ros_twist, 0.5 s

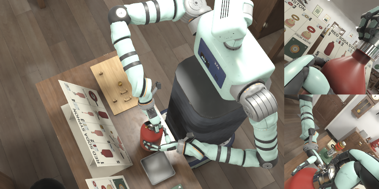R 374 80 259, 1 0 -100, -1 100 0, 37, tips 11 12 105, 18 62 105, 4 63 104. L 376 93 147, 26 -96 -9, -97 -26 0, 81, tips 13 13 101, 18 -91 103, 3 -91 105. Base. Camera 661 491 1677, -19 -35 -91, -90 44 2

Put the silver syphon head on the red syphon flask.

right_twist: {linear: {x: 0.000, y: 0.001, z: 0.001}, angular: {x: -0.01, y: 0.01, z: -0.01}}
right_gripper: {position: 0.054}
right_thumb: {thumb_x: 0.000, thumb_y: -0.025, thumb_z: -0.002}
right_index: {index_x: 0.000, index_y: 0.027, index_z: 0.000}
right_middle: {middle_x: 0.000, middle_y: 0.022, middle_z: 0.001}
left_twist: {linear: {x: 0.000, y: 0.000, z: 0.000}, angular: {x: 0.00, y: 0.00, z: 0.00}}
left_gripper: {position: 0.077}
left_thumb: {thumb_x: 0.000, thumb_y: 0.000, thumb_z: 0.000}
left_index: {index_x: 0.000, index_y: 0.000, index_z: 0.000}
left_middle: {middle_x: 0.000, middle_y: 0.000, middle_z: 0.000}
cmd_vel: {linear: {x: 0.000, y: 0.000}, angular: {z: 0.000}}
